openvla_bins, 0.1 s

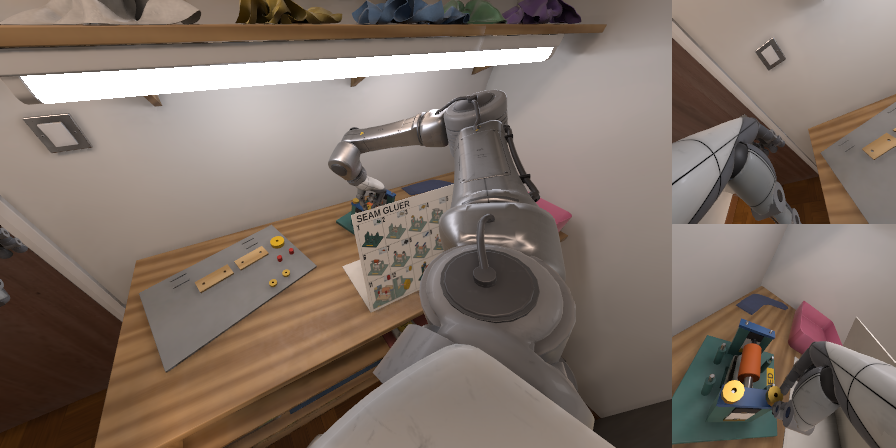R 120 -60 841, 0 76 65, 95 -19 23, 3, tips 17 38 133, 17 66 133, 7 49 68, -11 46 60. L -513 71 362, 0 76 66, 70 47 -54, 104, tips 9 10 133, 25 -112 135, 6 -113 135, -11 -113 131. Base. Head -44 41. Camera 654, 0 -75 -66

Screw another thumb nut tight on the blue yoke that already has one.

128 130 126 127 128 127 0 128 128 127 128 128 128 128 128 128 128 128 128 128 128 128 128 128 128 255 128 128 128 128 128 128 128 128 128 128 128 128 128 128 128 128 128
